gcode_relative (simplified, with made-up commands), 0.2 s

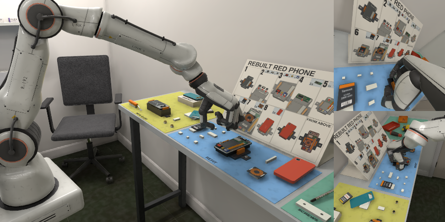R 626 -311 44, 0 0 -100, 58 -81 0, 21, tips 24 37 155, 24 96 157, 9 62 105, -14 57 94, -30 55 84. Camera -74 -772 433, 64 68 -35, 72 -69 -2

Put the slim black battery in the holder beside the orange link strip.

G91 G1 X7.2 Y29.2 Z0.9 A0.1 B-0.4 C-7.8 S20.4
